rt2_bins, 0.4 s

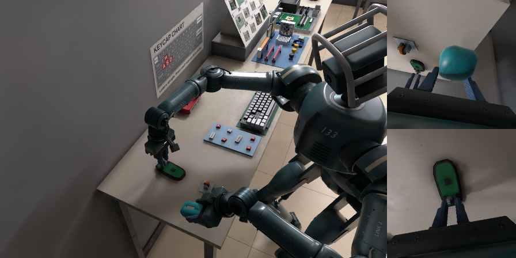R 586 -192 47, 0 -1 -100, 81 59 -1, 18. L 548 61 70, 47 -50 -73, 72 69 -1, 57. Base. Camera 691 535 916, -21 -68 -70, -94 33 -3

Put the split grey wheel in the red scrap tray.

0 128 128 123 128 128 128 213 128 128 128 128 128 128 144 128 128 128
